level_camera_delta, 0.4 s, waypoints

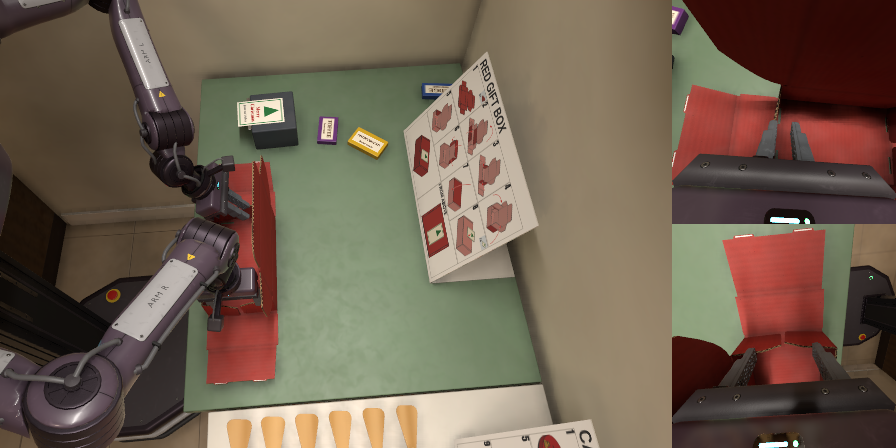R -209 976 318, 0 100 0, -100 0 -8, 77. L -214 986 534, 51 86 0, 7 -4 -100, 18. Base. Camera 1055, 0 89 45, 100 0 0

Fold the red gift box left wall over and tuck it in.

R502501501501500500501 L503503505507497499496 B500500500
